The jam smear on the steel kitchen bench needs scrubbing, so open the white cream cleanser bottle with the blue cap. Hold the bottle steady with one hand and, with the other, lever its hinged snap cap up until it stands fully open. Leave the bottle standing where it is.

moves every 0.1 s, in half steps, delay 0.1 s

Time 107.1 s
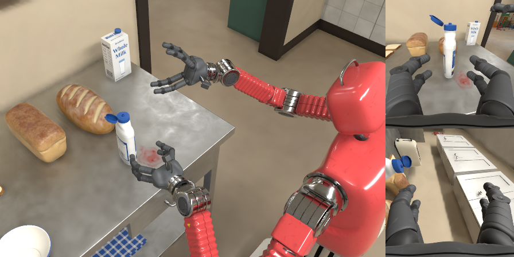C546 R483691500410471467527404510126t518426646i518574647m482574647r482426647e602754534 L473735449441514579580500560076t519546646i518454647m482454647r482546646e534777342

done
